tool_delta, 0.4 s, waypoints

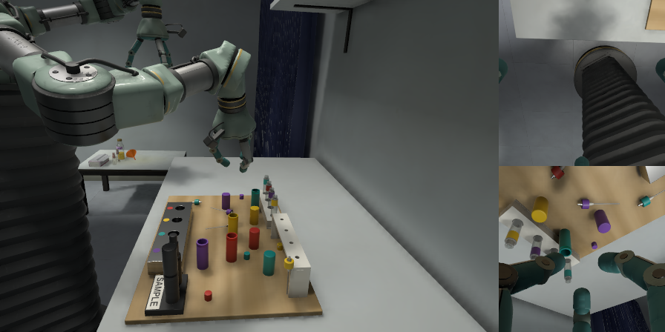R -20 232 697, 8 93 36, -52 -27 81, 37, tips 0 -27 147, 23 13 146, -23 13 146. L -301 39 1012, 0 100 0, 61 0 -79, 142, tips 0 82 147, 71 -41 147, -71 -41 147. Base. Camera 400, 1 33 94, 100 -4 0

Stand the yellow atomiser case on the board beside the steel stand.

R527461464513524435501t500500500i501500501m499500501 L500500500500500500500 B500500500
